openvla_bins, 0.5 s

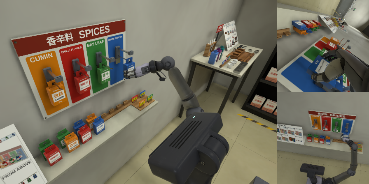R -41 -99 859, -69 -7 72, -68 42 -60, 54, tips 13 7 104, 17 73 105, 3 73 105, -10 73 102. Base. Camera 1522, 4 -81 -58

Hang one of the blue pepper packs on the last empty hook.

102 116 148 129 128 128 123 128 128 128 128 128 128 128 128 128 128 128 128 128 128 128
